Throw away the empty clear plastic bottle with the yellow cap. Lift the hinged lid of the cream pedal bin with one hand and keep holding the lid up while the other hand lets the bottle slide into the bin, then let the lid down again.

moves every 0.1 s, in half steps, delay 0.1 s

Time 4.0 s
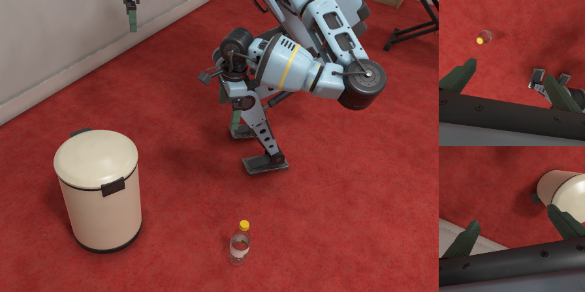C543 R445653545500600501526501403110e447604622 L524677468501600500476500597110e596629444

hold
R500506500 L500506500
R500518500e496522500 L500520500501500497500e497516499
R500534500e490542498 L500538500e495532498
R498546501e487556497 L500554500500500496500e492544497
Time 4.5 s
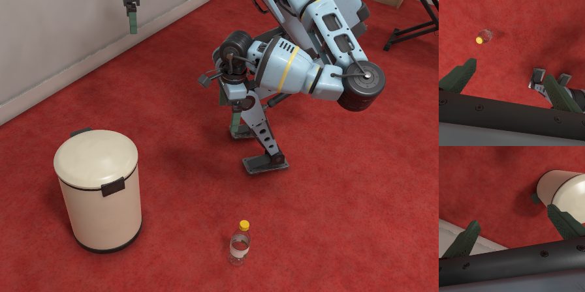C543 R446655545500600501526501403110e447606622 L524680468502600501476500597110e596630444

R497550499500500500500e487558497 L500566500502500495500e489544496
R500552500e487558497 L497566499502500495500e489544496
R500546500e488554499 L499558498502500495500e490544498
R500538500e488548499 L498548501e492540497
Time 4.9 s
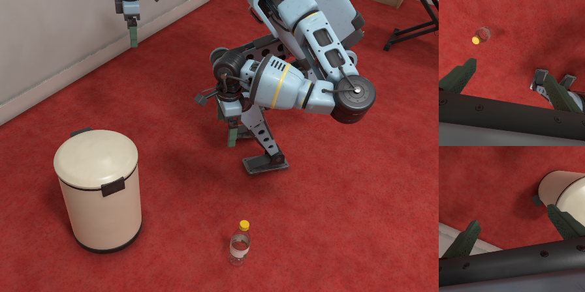C543 R445667545500600501526501403110e444619622 L524694468506600502476500597110e594640444

R500536500e487544497 L498544501501500497500e492540497
R500540500e488546499 L497544499501500497500e492542497
R500540500e490546498 L497542499501500497500e493542499
R500538500e490544498 L497540499e493538499
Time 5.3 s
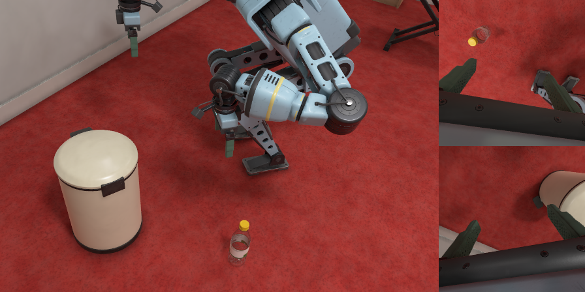C543 R445675545500600501526501403110e442629621 L523704468508600503476499597110e592649443

R500538500e493542499 L497534499e493534499
R500536500e493538499 L497528499499500498500e495532498
R501528502e495532498 L497520499e495530498
R501516502
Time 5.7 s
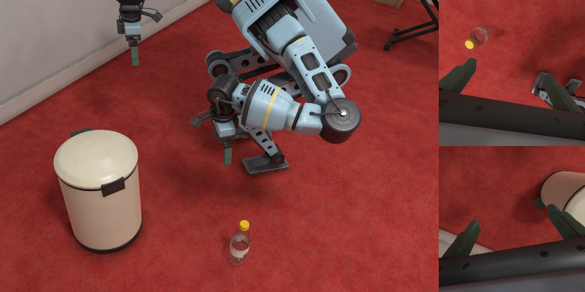C543 R445683545500600501526501403110e440638621 L523711468509600502476500597110e591656443

R502506499
L500500500
hold
hold
R500506500497504495460 L497516495496494497476
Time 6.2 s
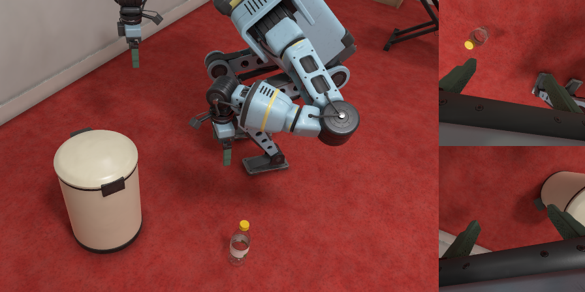C543 R446684545500600501526501403110e439640621 L523712467509600502476500597110e591658443

R500512500496510487460 L493536490491486495500
R498518501492516479460 L493552486486480494500
R499520498490518476460 L494560483483476493500
R498522496490520471460 L497566479479474493500
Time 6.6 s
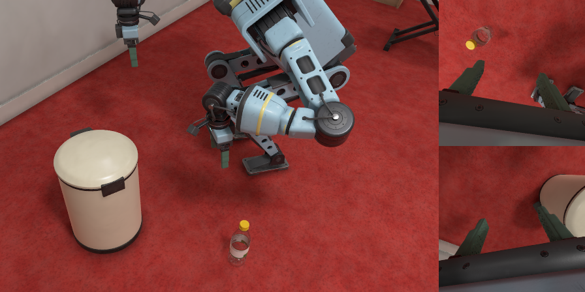C543 R446686545509600497519495402074e440643623 L522718466512599497467507594086e587658440

R498522496491522469468 L502566477477474494500
R497522495491522469500 L509564478474474497500
R499520494491522469500 L514560479471476501500
R499520494490522471500 L521554479470480503500
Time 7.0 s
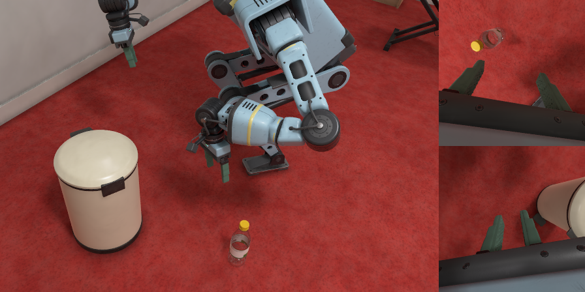C543 R445691544529595487501487401028e441651626 L522732461519597483450524583086e582665442

R498518492492522470500 L525550479469482509500
R497516490492522470500 L532544480468486511500
R497516490492522470500 L536540482468490516500
R496516493493524468500 L539534480470494520500
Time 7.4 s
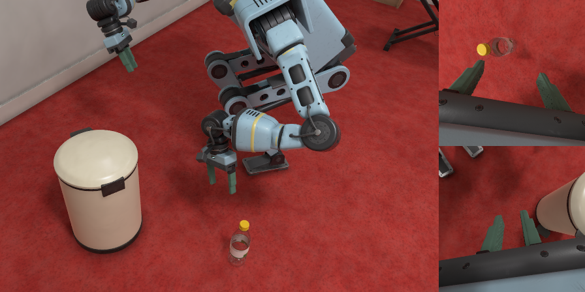C543 R445695542546585476481482403028e443658629 L527743457517592464438538568086e585671447

R497514490493522468500 L543530483471500523500
R496514488494522470500 L543526483473504527500
R496512487494522470500 L542524486477508529500
R494512487496522469500 L542522486479510530500
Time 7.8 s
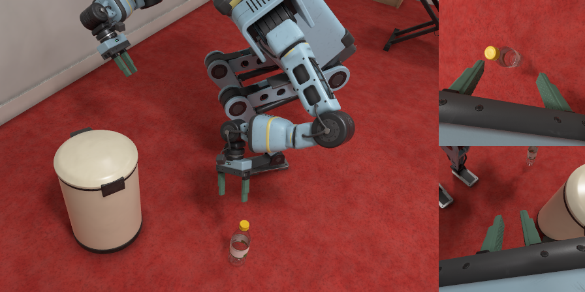C543 R444698540560571463461485409028e446664630 L536750453504584445430541558086e595669451

R494512487496522469500 L542522486484514530500e539468512
R494512487497524470500 L538522486488516530500e533468508
R493512486497524470500 L535522485492518533500e528474511
R493510486496522469500 L534526483494518534500e526478512
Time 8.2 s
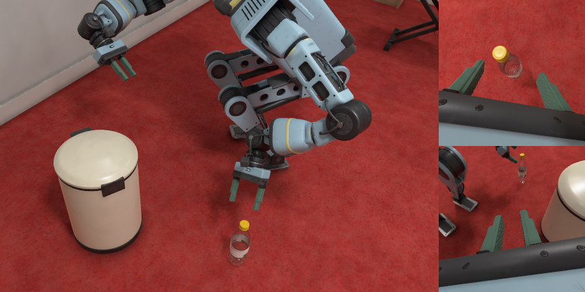C543 R443701537567555450444493418028e449670629 L545755449480574436427532560086e604662454

R495508485496522469500 L531528482498520532500
R493508486497522468500 L526530480502520530500
R490510485497524468500 L522530482504518527500
R489510483498524470500 L519530484505516524500
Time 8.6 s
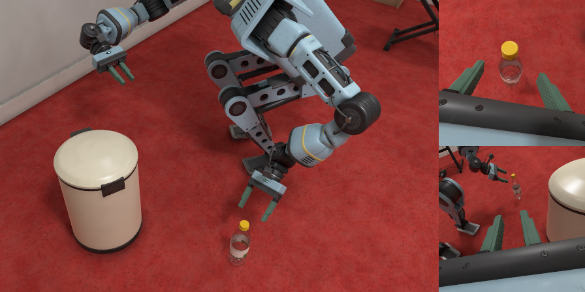C543 R442703534568537437431507428028e453675628 L552761446454565439430516569086e609659457

R489510483498522470500 L514526488506512521500
R489508483498522470500 L510522493505510515500
R489510483498524470500 L506516495505508511500
R490510485498524470500 L504508498
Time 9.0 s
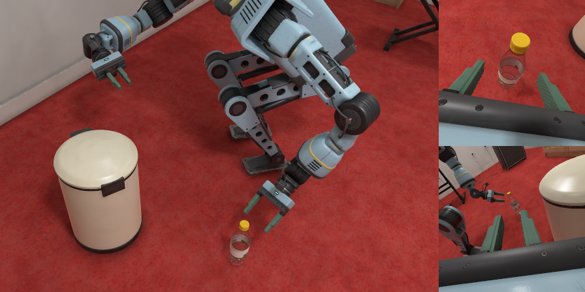C543 R439705530563521425423523441028e457680627 L555767443439559447436503577086e609661459

R488508484498522470500
R487510482500522469500
R487510482500524469500
R487510482500524469500
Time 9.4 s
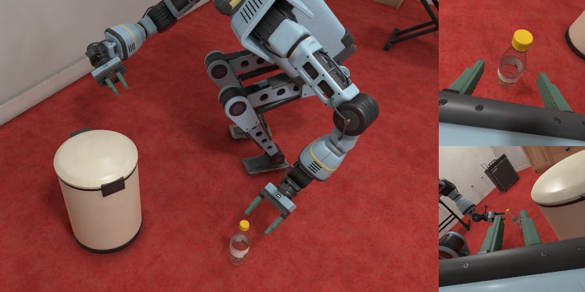C543 R437707526553507415421541454028e461685626 L556768443437558449437500578086e609662459

R485510483500522469500
R484512481500522469500
R482512482500524469500
R484514481500524469500
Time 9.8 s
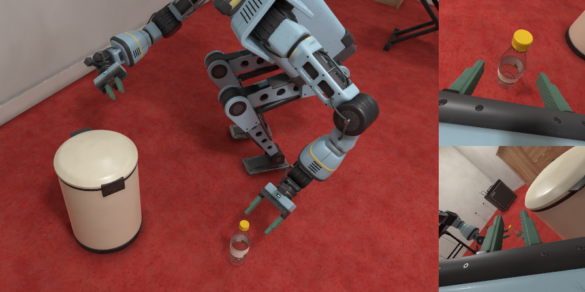C543 R434709522538497408426559468028e466690626 L556768443437558449437500578086e609662459

R484514481501524470500
R482516482501524470500
R480516483503524470500
R481518480503524470500
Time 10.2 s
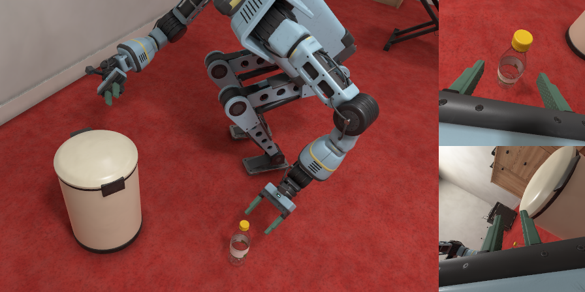C543 R430712518519491402437575480028e471694625 L556768443437558449437500578086e609662459

R481518480503524470500
R480520483503524470500
R479520484501526470500
R480522481501526470500
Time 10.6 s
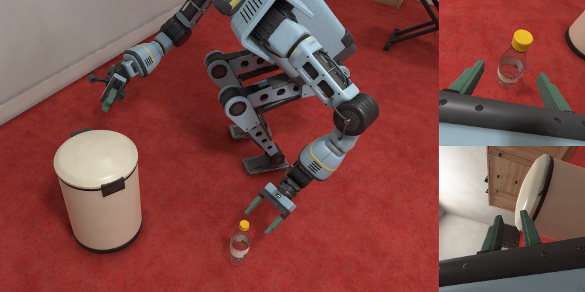C543 R426716514500491400454588492028e476697623 L556768443437558449437500578086e609662459

R480522481503524470500
R480524481504524471500
R480524483504526471500
R479526486504526471500
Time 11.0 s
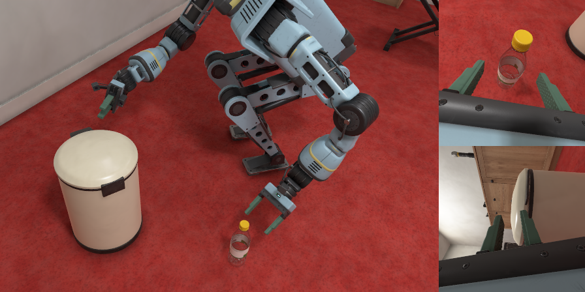C543 R421720510480495402474596500028e481700620 L556768443437558449437500578086e609662459

R482524487503524474500
R483522488502520477500
R488518488504518480500
R490516494504514485500
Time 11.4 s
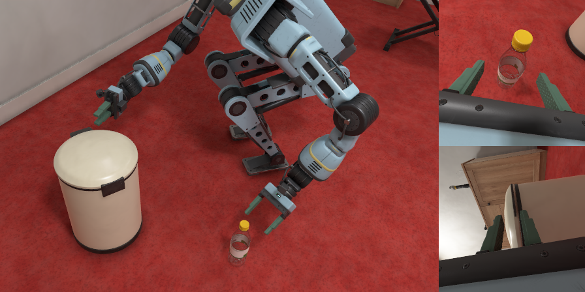C543 R417725507463503407494600505028e484701616 L556768443437558449437500578086e609662459

R496510496502510490500
R497506499499506494500
hold
hold
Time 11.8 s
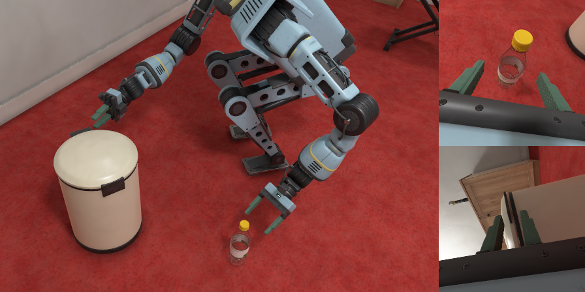C543 R416728506456507411503600507028e486701614 L556768443437558449437500578086e609662459

hold
R497498490501500502497 L491512495
R495496480 L479528490500500500497
R491494473 L470542484
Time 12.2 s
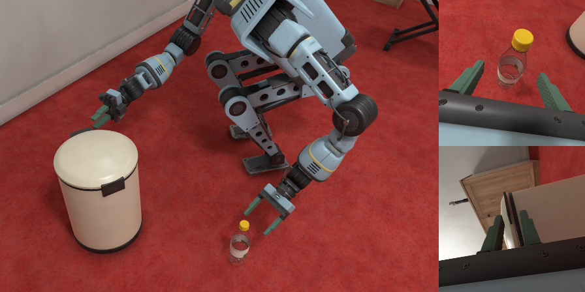C543 R416728505456507411502600507025e486701613 L554770442437558449437500578086e609663460

R490496471502500499497 L468548480
R489496470 L466552477500500500497
R489498474500500500497 L468554476
R490498480 L472548480502500499497
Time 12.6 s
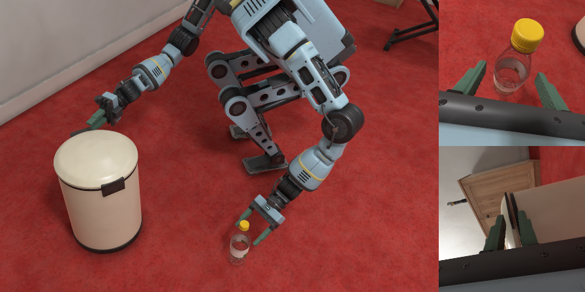C543 R413727499456508411502600507019e484697606 L547780438436558449437500578080e604673463

R493500486500500500497 L479540484
R496500491 L484532486499498498497
R498500496500500500497 L488524490
L493512495500500500497
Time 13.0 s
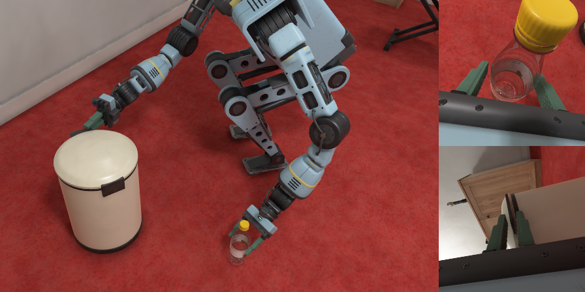C543 R412727496456507411502600507013e483695600 L543789435437558449437500577074e598682465

R501500502500500500497
L500500500500500500497
R500502500500500500497
L500500500500500500497
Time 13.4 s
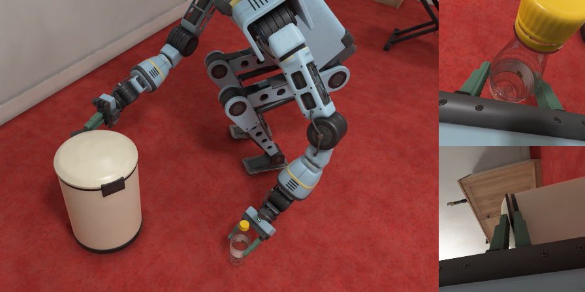C543 R412726496456507411502600507005e483695601 L542790434437558449437500578068e596683466

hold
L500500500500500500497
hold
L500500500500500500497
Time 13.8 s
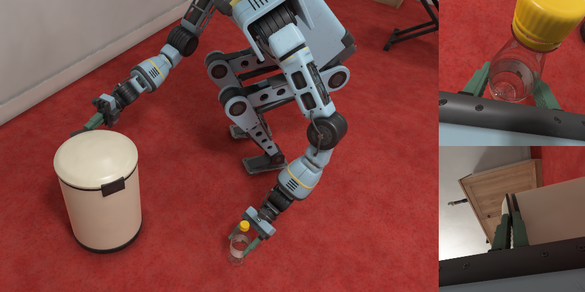C543 R412726496456507411502600506006e483695600 L542790434437558449437500578062e596683466

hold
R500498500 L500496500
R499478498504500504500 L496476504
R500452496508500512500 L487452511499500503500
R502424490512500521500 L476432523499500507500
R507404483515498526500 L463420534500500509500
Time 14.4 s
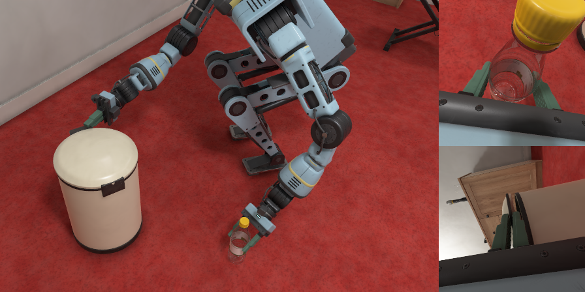C543 R412722496455508411498600509005e482696604 L541785435436558449437499578063e599679464

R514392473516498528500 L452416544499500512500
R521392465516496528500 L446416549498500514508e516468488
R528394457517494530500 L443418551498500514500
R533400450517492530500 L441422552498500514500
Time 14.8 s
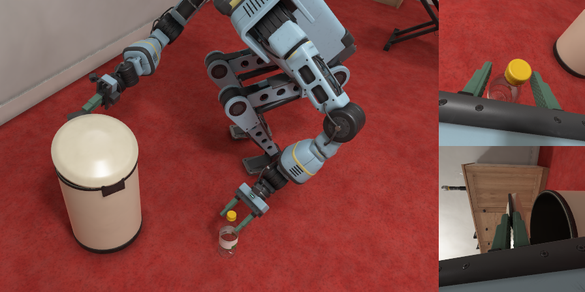C543 R415702492454510411478595521006e466687613 L532767444432552448437495577063e605671461

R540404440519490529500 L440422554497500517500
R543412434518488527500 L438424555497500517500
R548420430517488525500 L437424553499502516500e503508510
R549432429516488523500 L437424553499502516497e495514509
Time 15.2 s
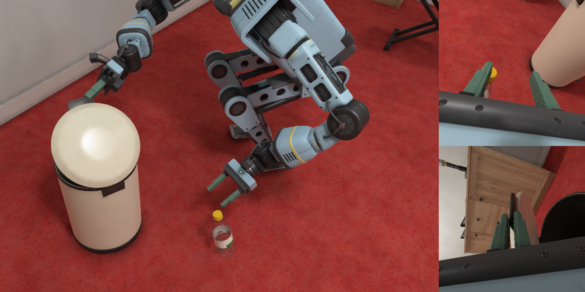C543 R422682481457513411457584533009e452667607 L519750455428544447437489577061e607669463

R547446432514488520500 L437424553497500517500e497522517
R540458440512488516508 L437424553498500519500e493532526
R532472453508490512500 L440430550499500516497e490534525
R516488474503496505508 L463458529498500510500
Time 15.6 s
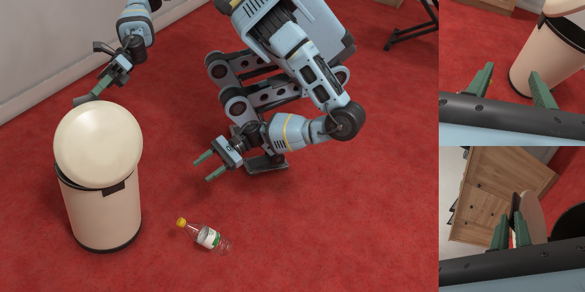C543 R431670468461518410443572539011e450649595 L505733466423534446439483577058e606674466

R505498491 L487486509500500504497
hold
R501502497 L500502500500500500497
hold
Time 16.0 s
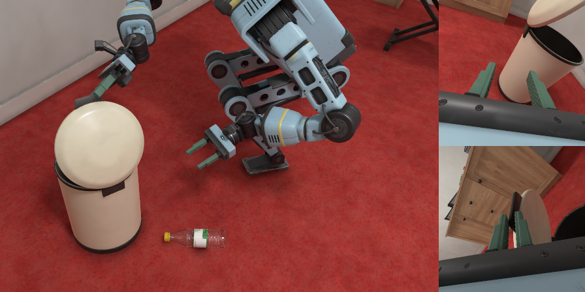C543 R433668465462519409440570539012e451647592 L501727470422530446439480577052e605677468

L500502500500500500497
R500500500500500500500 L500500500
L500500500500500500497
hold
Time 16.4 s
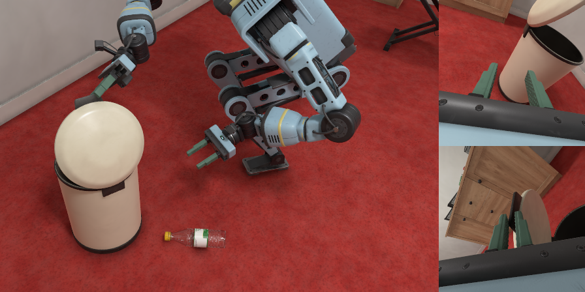C543 R433668465462519410440570540012e451646592 L501727470422530446439480577046e605677468

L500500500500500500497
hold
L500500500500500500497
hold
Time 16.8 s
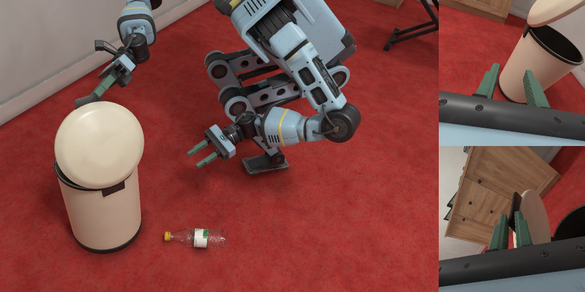C543 R433668465462519410440569540012e451646592 L501727470422530446439480577040e605677468

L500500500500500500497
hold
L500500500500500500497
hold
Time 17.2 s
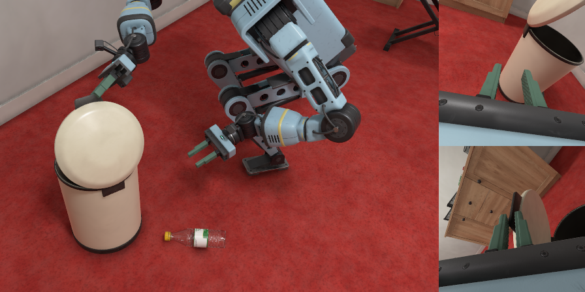C543 R433668465462519410440569540012e451646592 L501727470422530446439480577034e605677468

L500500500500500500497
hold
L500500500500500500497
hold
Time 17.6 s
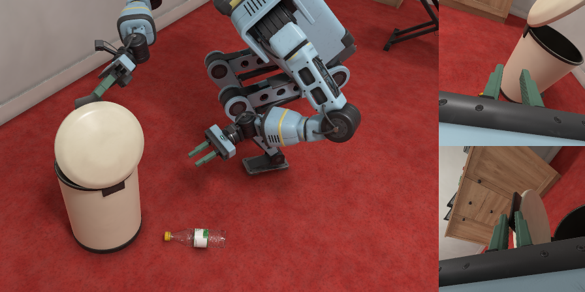C543 R433668465462519410440569540012e451646592 L501727470422530446439480577028e605677468

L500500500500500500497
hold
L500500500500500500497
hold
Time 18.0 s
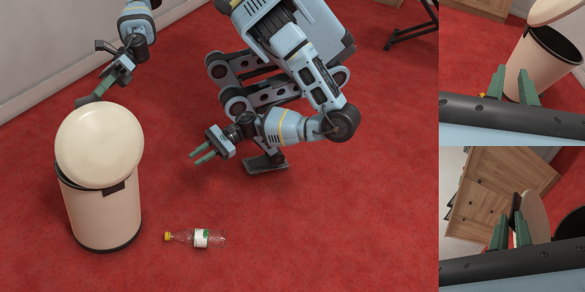C543 R433668465462519410440569540012e451646592 L501727470422530446439480577022e605677468

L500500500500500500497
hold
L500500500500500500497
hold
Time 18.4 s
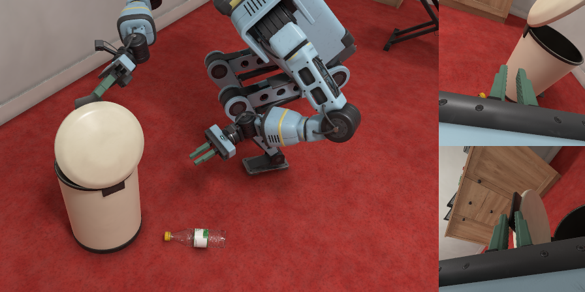C543 R433668465462519410440569540012e451646592 L501727470422530446439480577016e605677468

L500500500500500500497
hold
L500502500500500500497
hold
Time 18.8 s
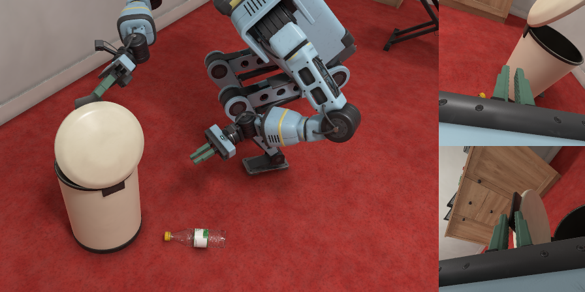C543 R433668465462519410440569540012e451646592 L501727470422530446439480577010e605677468

L500500500500500500540
L499516494502502495540
L498538483505506488540
L497562475506510481540
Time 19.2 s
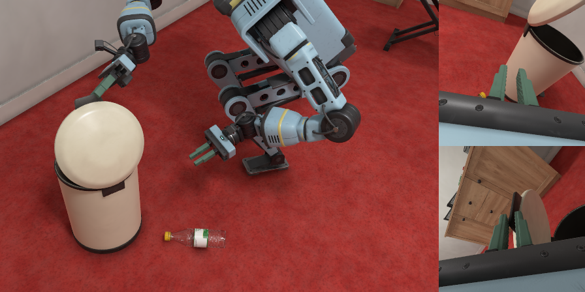C543 R433668465462519410440569540012e451646592 L501729470422532446439481577024e605677468

L496580469508514476540e471492459
L495584467510516471537e464490453
L498582470511516468500e458488452
L498574474510516466500
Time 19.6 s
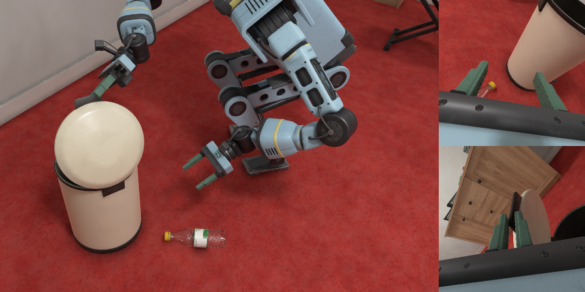C543 R433668465462519410440569540012e451646592 L499745464424547456444486582082e599676461

L497564477509516464500
L499556480509516464500
L501548484507516465500
L503542487507516465500
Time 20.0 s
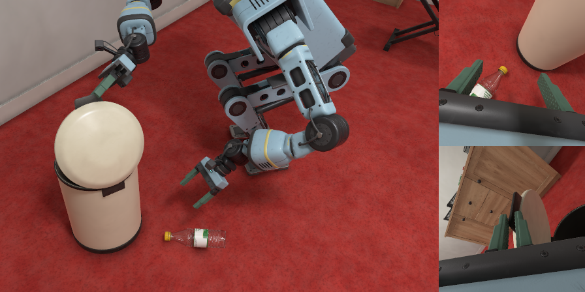C543 R433668465462519410440569540012e451646592 L499759459434568469452493587090e589673451

L504536489507516465500
L504532489507514465500
L504530489506514463500
L503528492506514463500
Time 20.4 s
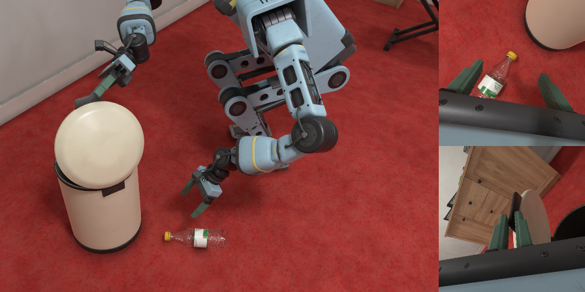C543 R433668465462519410440569540012e451646592 L499768457450584480462500593090e578669443

L504526494505514464500
L506526495505514464500
L506526495505514464500
L504528494505512464500
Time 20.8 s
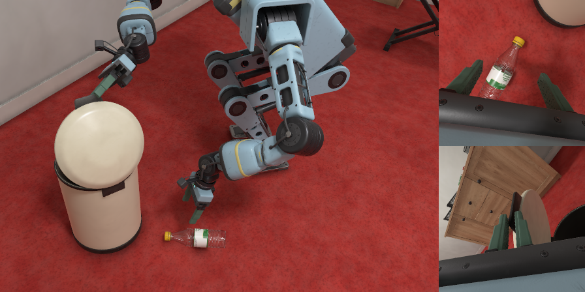C543 R433668465462519410440569540012e451646592 L500774456472595488474505596090e568669440

L504528494504512462500
L505528493504512462500
L505530491504512462500
L505532491505512464500
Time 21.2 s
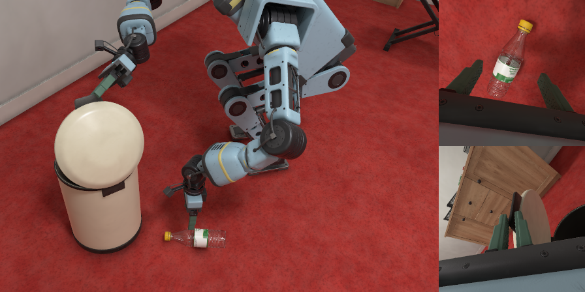C543 R433668465462519410440569540012e451646592 L501780454498600492485507599090e558674441

L504532489504512467500e441532525
L504530489503510470500
L503524492500508473500
L504520494501506479500
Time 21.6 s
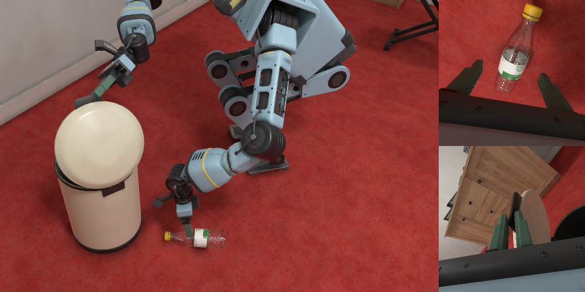C543 R433668465462519410440569540012e451646592 L501787452522597494496507600090e546681447

L501514493501504484500
L502508495
hold
L502500499499500498500
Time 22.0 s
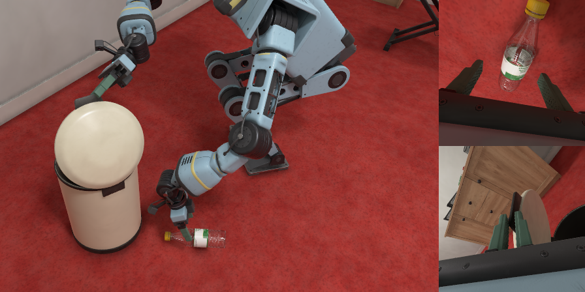C543 R433668465462519410440569540012e451646592 L502790451534594494500506600090e539685451

hold
hold
L501512511500502500497
L500528518500502500496
